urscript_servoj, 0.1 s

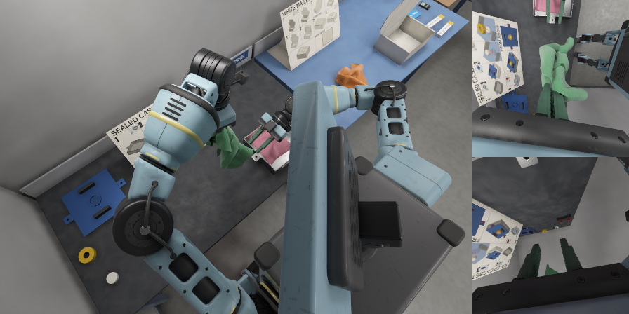R joints 85 61 -95 109 137 -39 -76, 409 -139 200, 2 87 -50, -100 2 0, 36. L joints 133 12 -91 78 122 -103 -32, 416 26 492, 0 1 -100, -98 18 0, 3. Torso joints 513. Base. Camera 115 231 1089, 31 -29 -91, -65 -76 2
servoj([1.4762, 1.0569, -1.6627, 1.8954, 2.3985, -0.6818, -1.3187]) # right
rq_move(171) # right
servoj([2.3189, 0.2047, -1.5965, 1.3530, 2.1209, -1.7930, -0.5551]) # left
rq_move(249) # left
set_torso([0.513])
set_base([0.000, 0.000, 0.0000])

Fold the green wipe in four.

servoj([1.3031, 1.1585, -1.5217, 2.0361, 2.5775, -0.5584, -1.4834]) # right
rq_move(153) # right
rq_move(255) # left
set_base([0.000, 0.000, -0.0001])
